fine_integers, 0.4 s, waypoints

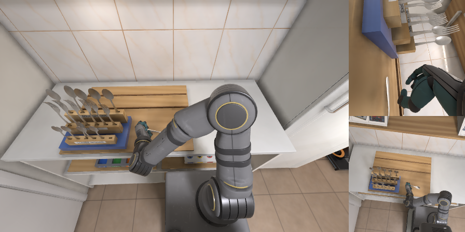R 348 264 60, 62 -31 -72, 74 54 41, 6, tips 14 26 91, 15 54 92, 6 37 62. Base. Head -2 53. Camera 13 157 595, 60 -2 -80, -3 -100 0
34779,26370,5969,12281,20264,760,646,1443,2606,9080,1491,5370,9208,559,3653,6195,0,0,0,-336,9273

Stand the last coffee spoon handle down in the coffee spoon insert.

36563,22911,4443,18275,19874,1226,666,1448,2584,9083,1492,5377,9204,558,3661,6158,-3,-5,0,-343,9270
